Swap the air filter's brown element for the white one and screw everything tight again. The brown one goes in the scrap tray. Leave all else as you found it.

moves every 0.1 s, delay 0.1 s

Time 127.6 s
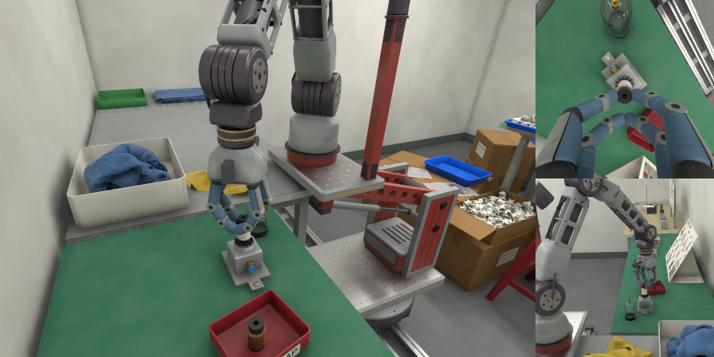C527 R490580361500600500589500455016t519484646i518516646m482505642r482495642e517455427

R493501507500562500500
R495501508500562500500i500475489m500487494r500512494
R497501509500561501500
R499500509500561501500
R501501509500562500500t500516493i500476489m500488494
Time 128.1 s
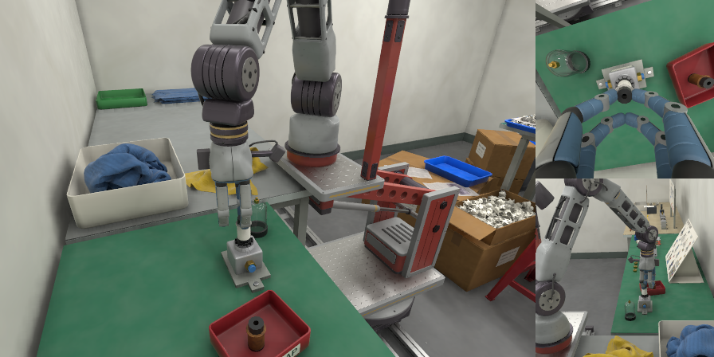C527 R488580365500600500498500400016t519484646i518516646m482505643r482494642e516454429

R503501509500562500500i500477490m500489494r500511494
R505501508500562500500t500516494r500511495
R507501507500561500500
R508501505500561500500
R509501503501562500500t500515494i500478491m500490495r500510495
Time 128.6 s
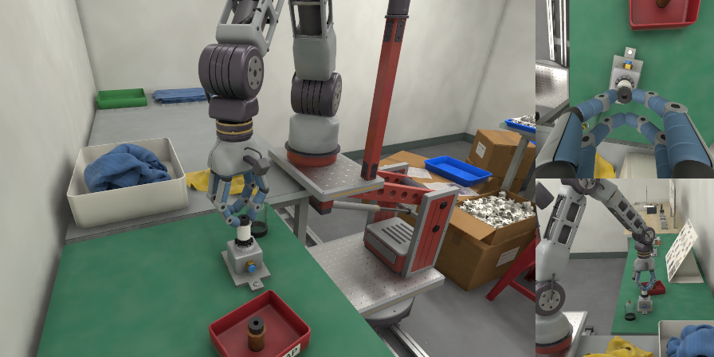C527 R490580369500600500414500449016t519484646i518516646m482505643r482494643e517453432

R509501501501562500500i500479492m500491496r500509496
R509501499500561501500t500514494i500480492m500492496
R509501497500561501500i500481492r500508496
R508501495500562500500t500513494m500493496
R507501493500562500500t500513495i500482493m500493497r500507497
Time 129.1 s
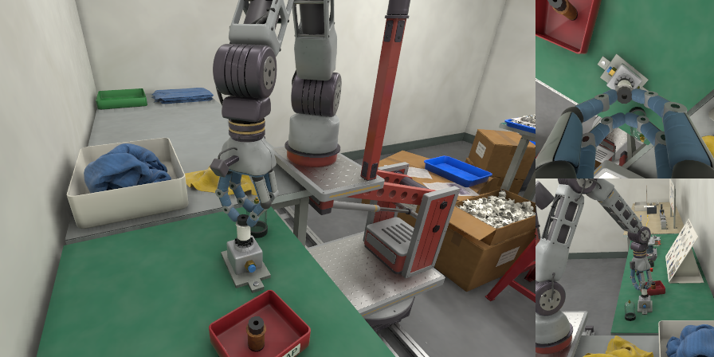C527 R495580368500600500423500564016t518484646i518516646m482506643r482494643e520452432

R505501492500562500500t500510497i500486495m500495498r500505498
R503501491500561500500t500504499i500495498m500498499r500502499
R502501491501557500500t501500500i500501500m500499500r500499500
R501501494501537500500t500500499m500501500
R500501497t500499500i500501500r500499500
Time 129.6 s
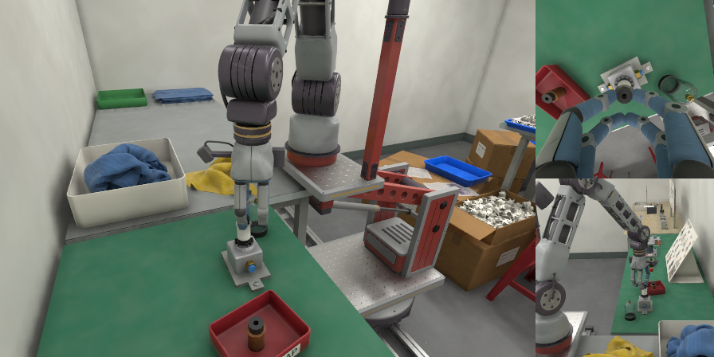C527 R497580364500600500507500600019t518483647i518518646m482507643r482493643e521453430

Rm500501500
R500500500500500500500t500497500i500503500m500503500r500497500
Rt500495500i500505500m500509501r500491501
Rt500495500m500511502r500489502
Rt500498500i500502500m500510503r500490503
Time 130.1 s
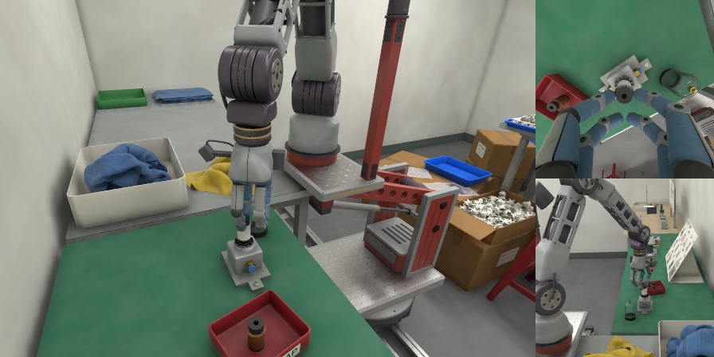C527 R497580364500600500513500599028t518478647i518522647m482514644r482486644e520453429

R500500501500496500500m500507502r500493502
R499499504500475500500t500501500
R499498507500453500500m500503501
R497499509500441499500
R496500508500439499500r500499501
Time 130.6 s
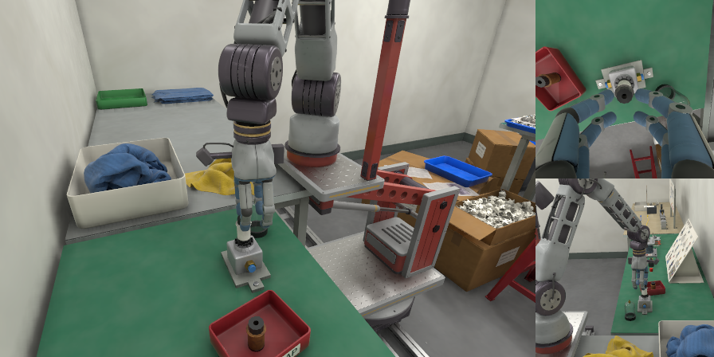C527 R496580367500600500457500590029t518478647i518522647m482521647r482479646e520452431

R494500507500439500500
R493500506500438500500
R491500504500438500500
R490500502500438499500
R491500499500439499500
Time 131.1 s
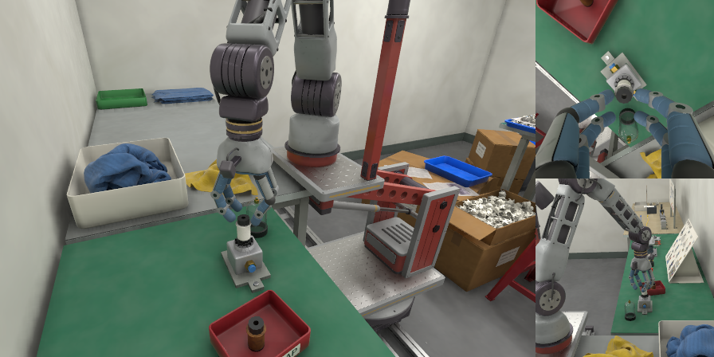C527 R493580369500600500401500512029t518478647i518522647m482522647r482478647e519452433

R491500497500439500500
R492500496500438500500
R492500495500438500500
R494500492500439500500
R496500491500439500500
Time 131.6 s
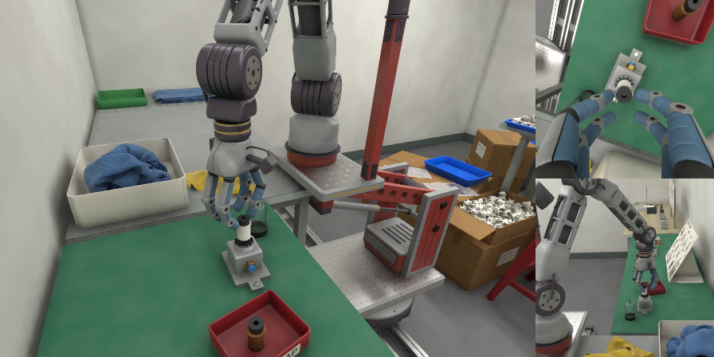C527 R488580367500600500456500410029t518478647i518522647m482522647r482478647e517453431

R499500491500438499500
R500500490500438499500
R503500491500439500500
R504500492500439500500
R506500493500438500500
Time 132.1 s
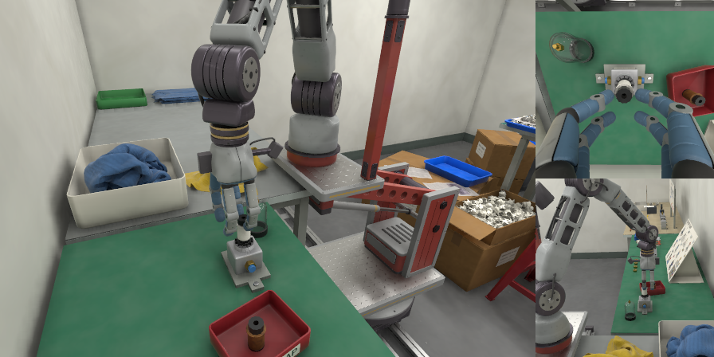C527 R488580362500600500553500415029t518478647i518522647m482522647r482478647e516455428

R507501494500438500500
R509500496500439500500
R509500498500439499500
R510500501500439499500
R510500503500438500500t500502500i500498500m500498500r500503500
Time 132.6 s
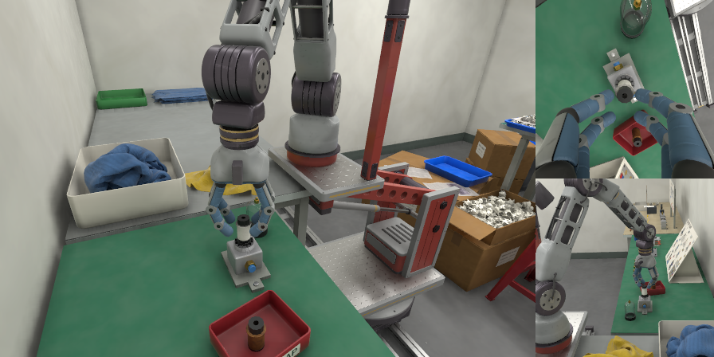C527 R493580360500600500598500522029t518478647i518522647m482522647r482478647e518455427

R509499504500438500500t500505500i500495500m500495500r500506500
R507500505500443500500
R504500504500464500500t500505500i500495500m500495500r500506500
R501500502500486500500t500504500i500495500m500496500
Rt500510496i500487495m500487495r500514494
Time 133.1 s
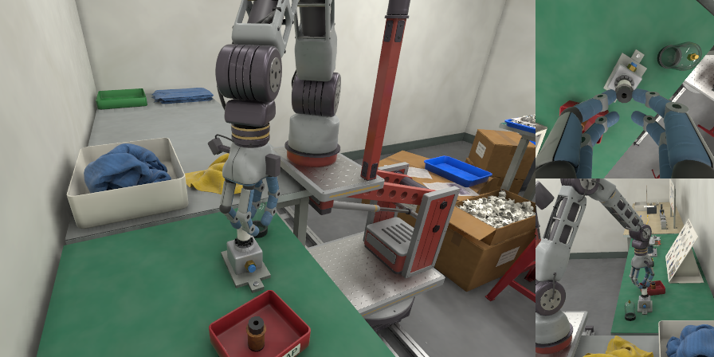C527 R496580362500600500554500584019t518483647i518518647m482516647r482485647e520454429

Rt500518491i500474487m500475487r500525487
R499500499500504500500t500519491i500474486m500476487r500524487
R497500497500525500500t500515493i500478489m500487493r500512493
R494500495500548500500i500479491m500489495r500511495
R492500495500559500500r500510495
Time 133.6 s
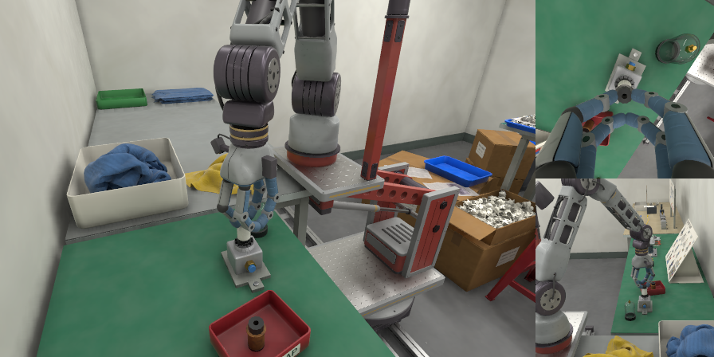C527 R495580361500600500580500561016t518484646i518516646m482506642r482495642e519454428

R491500496500561500500
R491499499500562500500
R491499501500562500500t500513494i500479491m500489495
R491500503500561501500
R492500505500561501500
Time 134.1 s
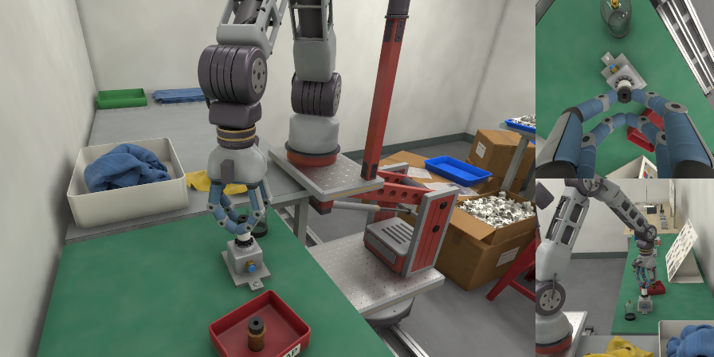C527 R490580361500600500589500455016t518484646i518516646m482506643r482495642e517455427

R493500506500562500500
R495500507500562500500t501515494i500478490m500488494r500511494
R497499509500561500500
R499499509500561500500
R501500509500562500500
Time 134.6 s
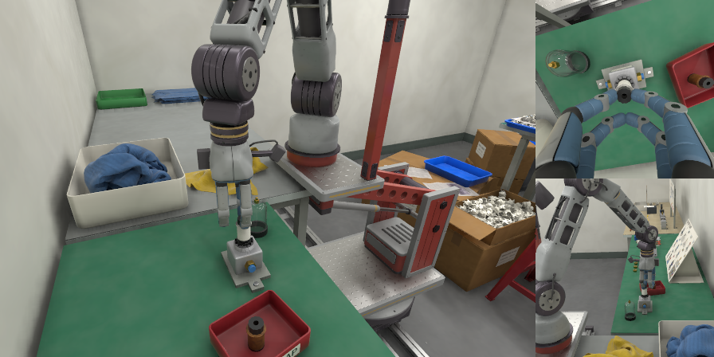C527 R488580364500600500509500400016t518484646i518516646m482506643r482495642e516454429

R503500509500562500500
R505500508500562500500
R507500507500561500500t500515494i500480491m500489495r500510495
R508500505500561500500
R509500503500562500500
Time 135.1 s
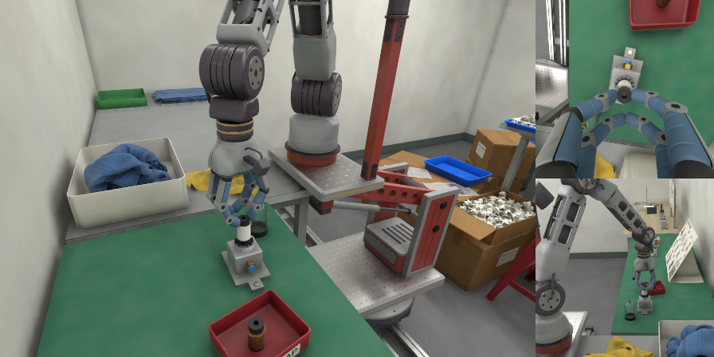C527 R490580369500600500409500458016t518484646i518516646m482506643r482495642e518452432

R509500501500562500500
R509500499500562500500
R509500496500562500500t500514494i500481491m500490495
R508500495500561500500r500509495
R506500493500561500500
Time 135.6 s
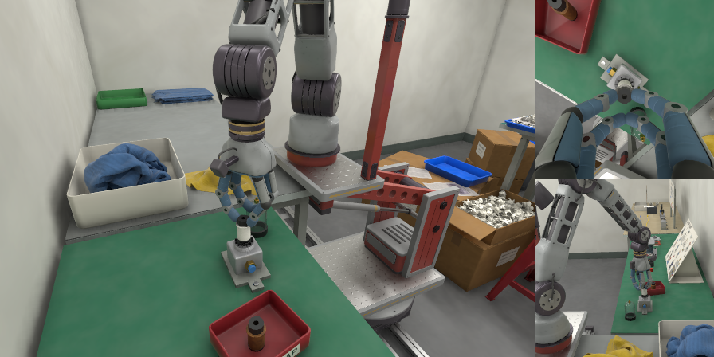C527 R495580368500600500423500564016t518484646i518516646m482506643r482495642e520452432

R505500492500562500500t500510496i500485494m500492496r500507497
R503500491500562500500t500504499i500495499m500497499r500503499
R502500491500557500500t500499500i500500501m500501500r500500501
R500500494500537500500i500501500r500499500
R500500498t500499500m500501500
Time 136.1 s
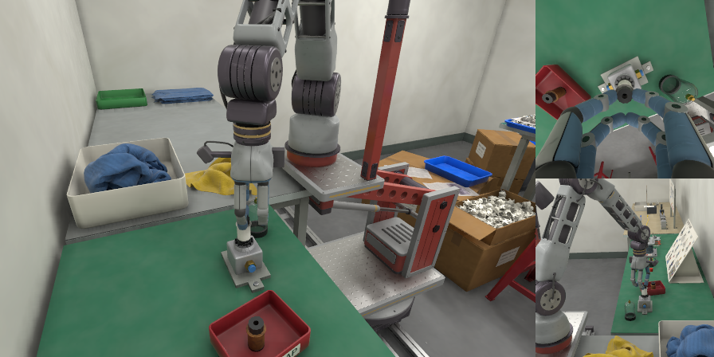C527 R497580364500600500511500599020t518483646i518518647m482508643r482494643e520453430

Rt500499500i500500499r500499499
Rt500497500i500502500m500503500r500497500
Rt500495500i500504500m500504500r500496500
Rt500497500
Ri500502500m500507502r500493502
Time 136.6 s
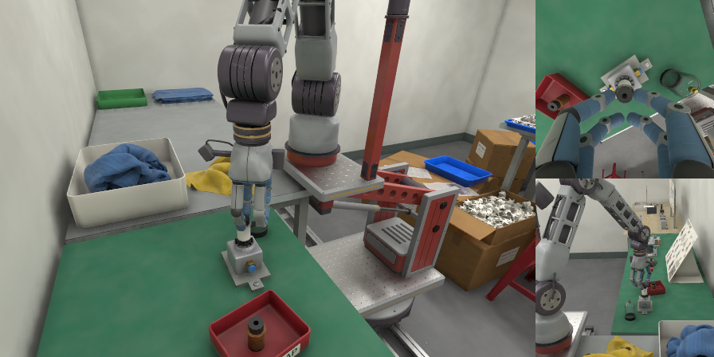C527 R497580364500600500513500599026t518479647i518521646m482511643r482491643e520453430

R500500501500496500500m500508503r500491503
R499500504500476500500m500508503r500491503
R499500507500453500500m500506502r500493502
R498500509500441500500
R496500509500439500500r500497501
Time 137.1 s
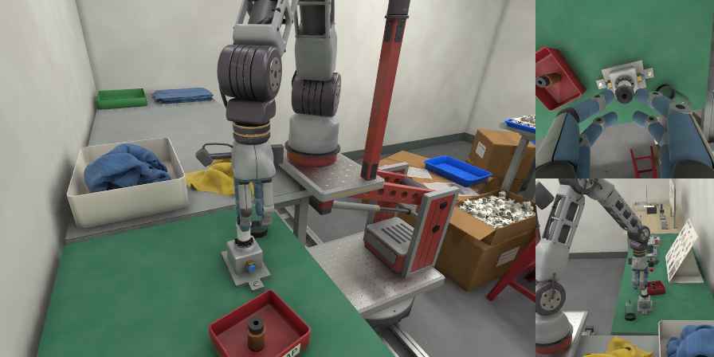C527 R496580367500600500457500590028t518478647i518522646m482521647r482480646e520452431

R494500507500438500500
R493500505500438500500m500501500
R491500504500438500500
R490500502500439500500
R490500499500439500500
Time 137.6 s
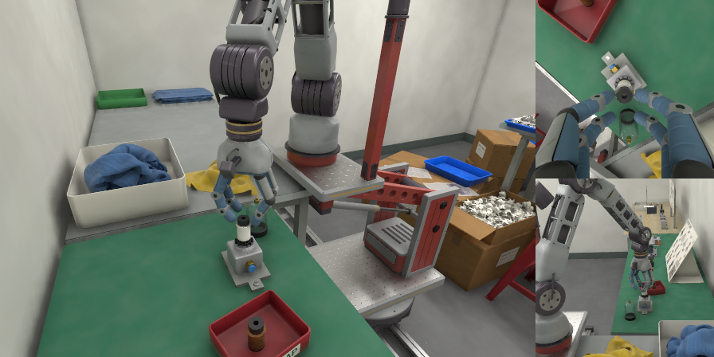C527 R492580369500600500400500501028t518478647i518522646m482522647r482479647e519452433

R491500497500438500500
R492500496500438500500
R493500495500439500500
R494500493500439500500
R496500491500438500500
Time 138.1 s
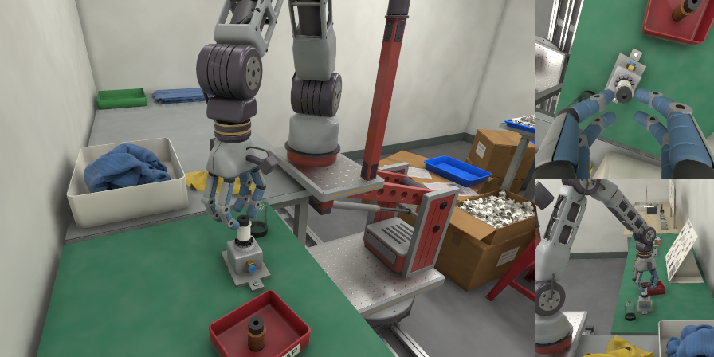C527 R488580367500600500456500410028t518478647i518522646m482522647r482479647e517453431

R499500490500438500500
R501500490500439500500
R502500491500439500500
R504500492500438500500
R506500493500438500500
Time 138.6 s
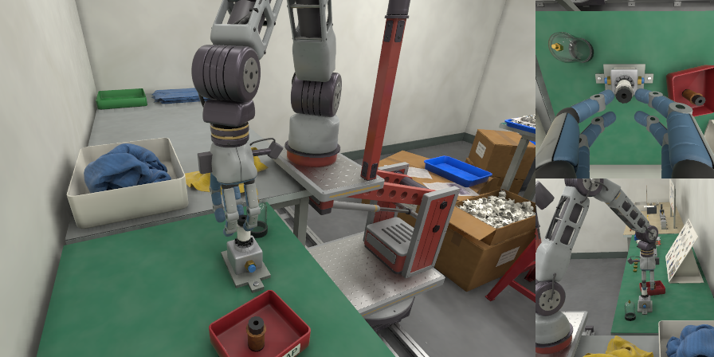C527 R488580362500600500562500422028t518478647i518522646m482522647r482479647e517455428

R508500494500439500500
R509500496500439500500
R509500498500439500500
R509500501500439500500
R509500503500438500500t500502500i500499500m500498500r500502500
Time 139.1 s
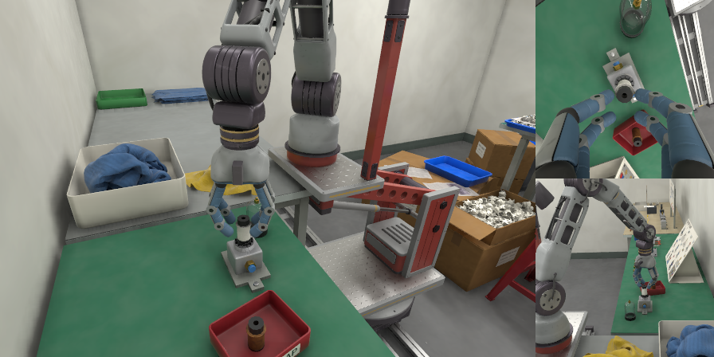C527 R492580360500600500599500511028t518478647i518522646m482522647r482479647e518455427

R509500504500438500500t500505500i500495500m500495500r500505500
R507500505500443500500
R504500504500464500500t500505500i500495500m500495500r500505500
R501500502500486500500t500504500i500495500m500496500r500504500
Rt500511496i500485494m500485494r500516494
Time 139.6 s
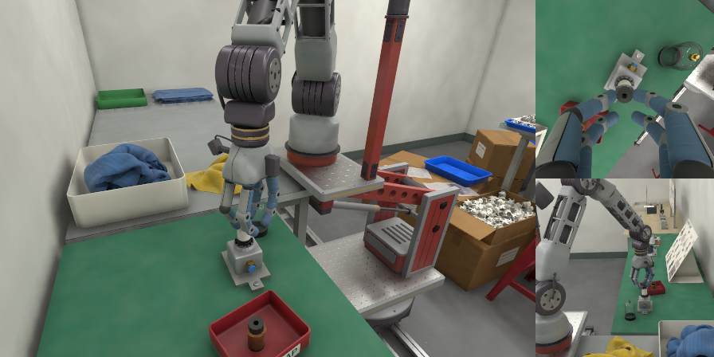C527 R496580362500600500555500584020t518483647i518518647m482517647r482484647e520454429

Rt500521490i500470485m500472485r500529485
R500500499500504500500t500521489i500470484m500473485r500527485
R497500497500525500500t500517492i500475488m500486493r500514492
R494500495500548500500t500514493i500478490m500489495r500510494
R492500495500559500500t501513494i500480491m500491496r500509495
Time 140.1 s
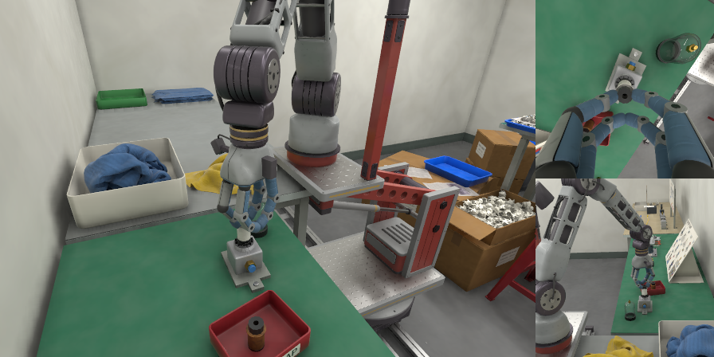C527 R495580361500600500580500560016t518485646i518517646m482506642r482495642e519454428

R491500496500561500500t501512495i500481492m500492496r500508496
R491499499500562500500m500491496
R491499501500562500500t500514494i500479491m500490495r500510495
R491500503500561500500
R492500505501561500500
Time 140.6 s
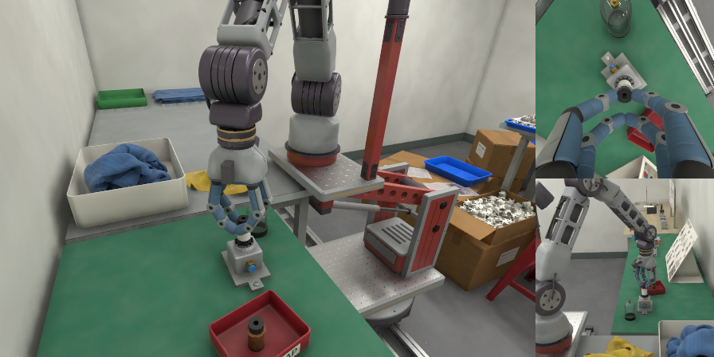C527 R490580361500600500589500455016t519484646i518516646m482506642r482495642e517455427

R493500507501562500500
R495500508500562500500t500513494i500481491m500491496r500509496
R497499509500562501500
R499499509500561501500
R501500509500561500500
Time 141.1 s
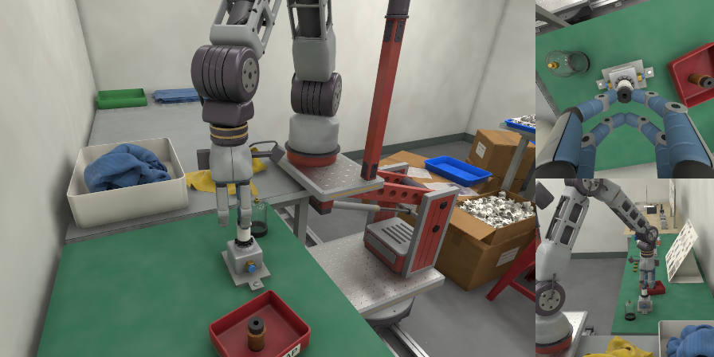C527 R488580365500600500498500400016t518484646i518516646m482506642r482494643e516454429

R503500509500562500500t500515494i500480491m500490495r500510495
R505500508500562500500m500489494r500511494
R507499507500561500500t500516493i500479490
R508499505500561500500
R509500503500562500500
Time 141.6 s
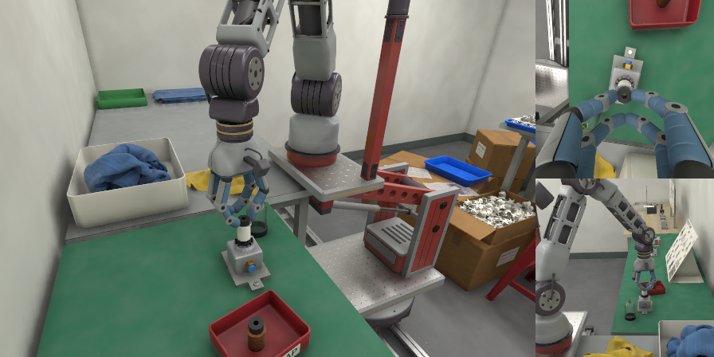C527 R490580369500600500409500459016t518484646i518516646m482506642r482495642e518452432

R509500501500562500500
R509500499500562500500
R509500497500561500500
R508499495500561500500
R507500493500562500500
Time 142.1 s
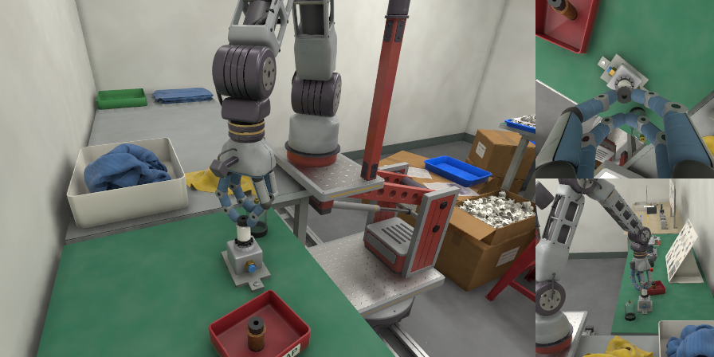C527 R495580368500600500423500564016t518484646i518516646m482506642r482495642e520452432

R505500492500562500500t500512495i500483493m500491496r500509496
R503499491500562501500t500504499i500494498m500497499r500503499
R501500491500557500500t500499500i500501500m500501500r500499500
R500500494500537500500
Rt500499500m500501500r500499500
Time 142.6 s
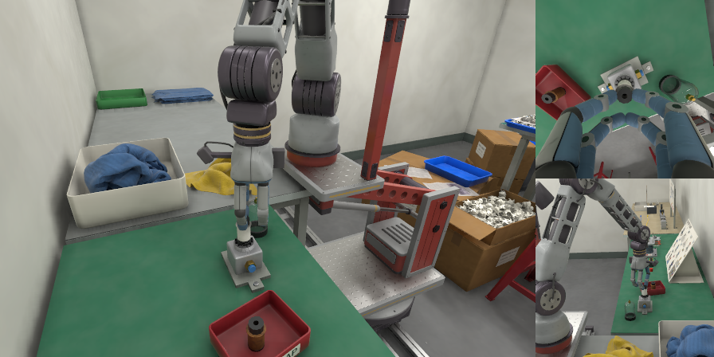C527 R496580364500600500511500599020t518482646i518518646m482507643r482493643e520453430

Rt500499500i500500499
Rt500497500i500502500m500503500r500497500
Rt500496500i500504500m500503500r500497500
Rm500503500r500497500
Rt500499500i500502500m500506501r500494501
R500500501500496500500m500508502r500491502
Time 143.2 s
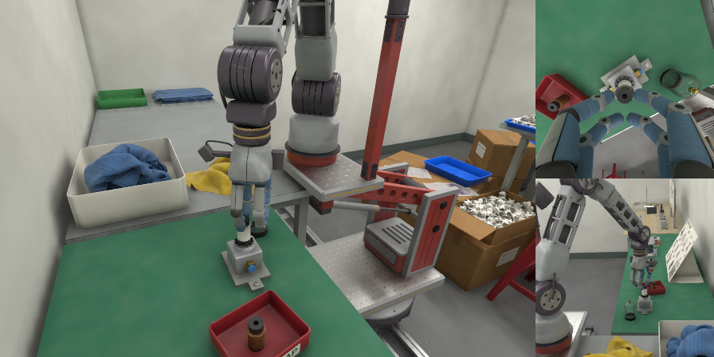C527 R497580364500600500513500599027t518478647i518521646m482510643r482490643e520453430

R500500504500475500500m500509503r500491503
R500500507500453500500m500507503r500493503
R498500509500441500500m500505502r500495502
R496500509500439500500
R494500507500439500500
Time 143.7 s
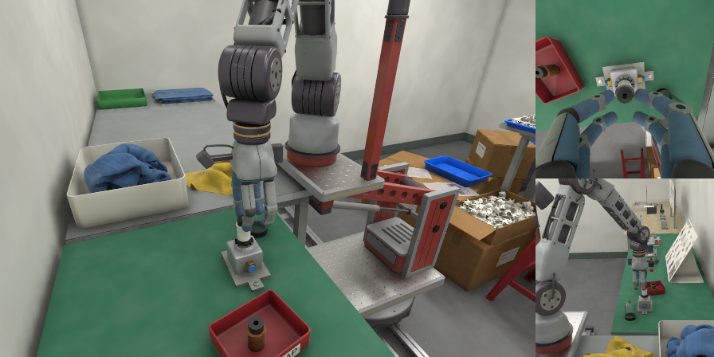C527 R496580367500600500457500590028t518478647i518522646m482520646r482480646e520452431

R492500505500439500500
R491500504500438500500
R491500502500438500500
R491500499500438500500
R491500497501439500500
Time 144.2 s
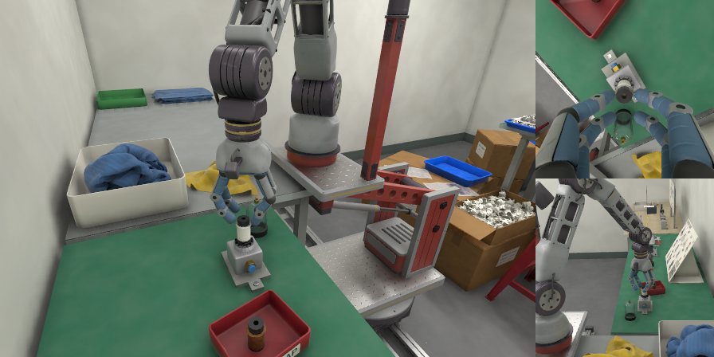C527 R492580369500600500400500501027t518478647i518522646m482521646r482479647e519452433

R491500496501439500500
R492500495500438499500
R494500493500438499500
R497500491500439500500
R499500490500439500500
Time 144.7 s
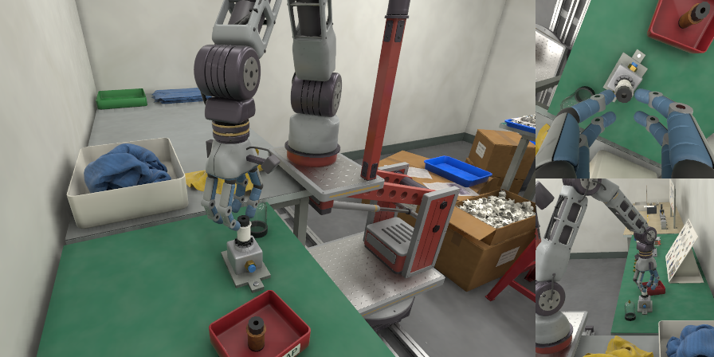C527 R488580367500600500456500410027t518478647i518522646m482521646r482479647e517453430

R500500490500438500500
R502500491500438500500
R504500492500439499500
R506500493500439499500
R508500494500438500500
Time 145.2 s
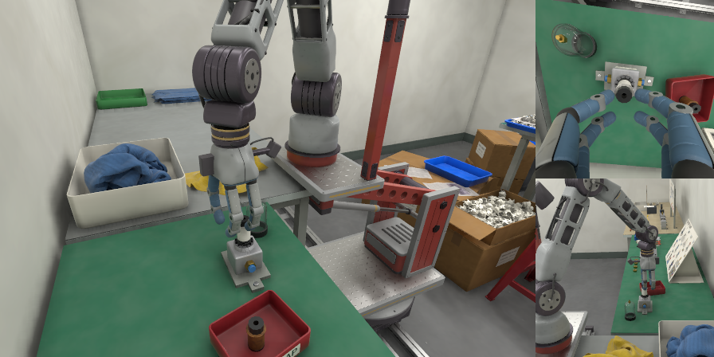C527 R489580361500600500570500429027t518478647i518522646m482521646r482479647e517455427

R509500496500438500500
R509500498500439500500
R509500501500439499500
R510500503500439499500t500502500m500499500r500502500
R509500504500439500500t500505500i500496500m500496500r500505500
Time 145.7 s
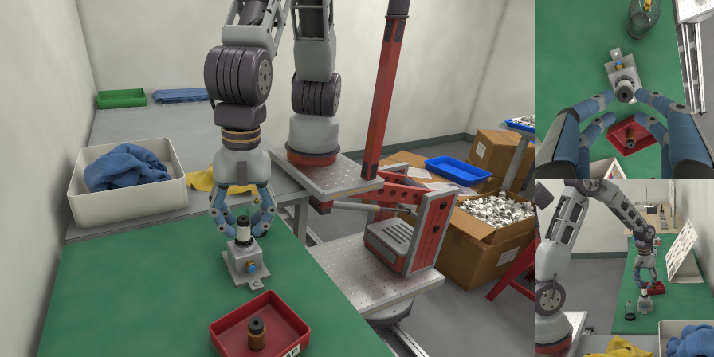C527 R493580361500600500594500533027t518478647i518522646m482521646r482479647e519455427

R507499505499442500500
R504500504500463500500t500505500m500496500r500505500
R501501502500486500500t501500500i500496500m500496500r500504500
Rm500496500
Rt500506498i500494498m500494498r500507497
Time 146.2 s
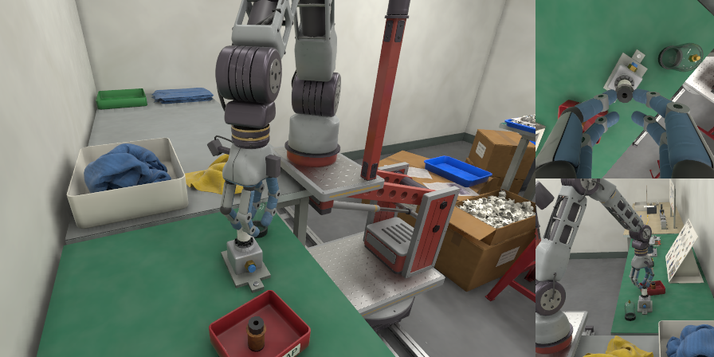C527 R496580362500600500554500584020t518482647i518518646m482516646r482485647e520454428

R499500499500505500500t500518493i500480491m500480491r500521490
R497500497500525500500t500526488i500468483m500470483r500531482
R494500495500548500500t500523488i500469484m500476486r500524486
R492500496500559500500t500521490i500472486m500482490r500518490
R491500497500561500500t500518492i500475489m500485493r500514493
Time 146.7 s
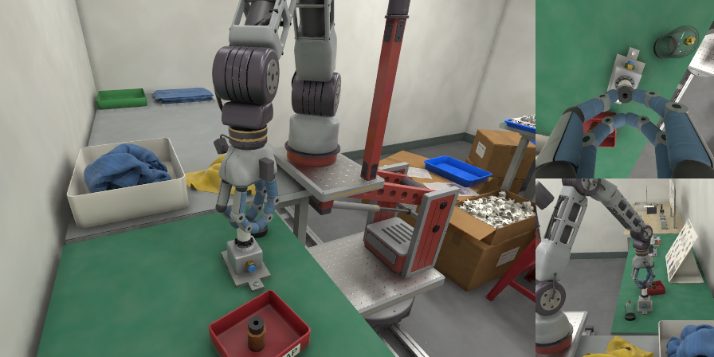C527 R494580361500600500586500551016t518485646i518517646m482506642r482496642e519455427

R491499499500562500500t500516493i500477490m500487494r500512494
R491500501500562500500t500515494i500479491m500489495r500511495
R492500503500561500500t500515494i500480492m500490495r500510496
R492500505500561500500t500514495i500481493m500491496r500509497
R494500506500562500500t500513495i500482494m500492497r500508497
